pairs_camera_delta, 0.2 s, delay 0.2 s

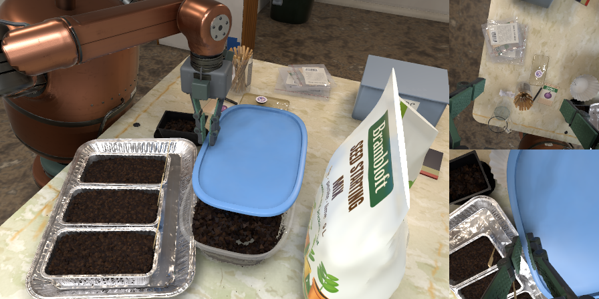R -40 -33 826, -2 76 65, 97 18 -17, 13. L 175 -448 1048, -3 75 66, -39 60 -70, 138. Camera 678, 3 -75 -66

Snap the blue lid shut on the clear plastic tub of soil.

R: position x=-22 y=+52 z=-52 rotation rx=-0.4 ry=+0.0 rz=+0.1 grip=-13 | L: position x=+0 y=+0 z=+0 rotation rx=+0.0 ry=+0.0 rz=+0.0
